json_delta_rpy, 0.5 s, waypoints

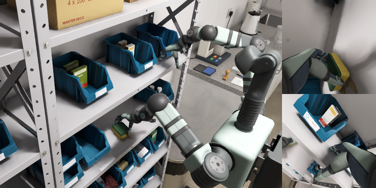R 501 -175 383, 0 0 -100, 100 0 0, 81, tips 13 -10 103, 18 89 104, 3 90 105, -11 90 102. L 604 16 27, 20 31 -93, -95 28 -11, 77, tips 13 8 104, 17 -82 105, 4 -82 105, -11 -75 102. Camera -72 891 1012, 46 -68 -57, -79 -61 9

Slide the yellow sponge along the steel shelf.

{"right": {"position": {"x": 0.0, "y": 0.2, "z": 0.2}, "rotation": {"roll": -0.1, "pitch": -0.1, "yaw": 0.0}}, "left": {"position": {"x": 14.0, "y": 63.8, "z": 0.0}, "rotation": {"roll": 0.1, "pitch": 0.1, "yaw": 5.0}, "grip": 0.77, "thumb": {"thumb_x": 0.1, "thumb_y": -3.8, "thumb_z": 0.9}, "index": {"index_x": 0.0, "index_y": 2.7, "index_z": 0.4}, "middle": {"middle_x": 0.1, "middle_y": 2.4, "middle_z": 0.3}, "ring": {"ring_x": 0.0, "ring_y": 0.8, "ring_z": 0.0}}}
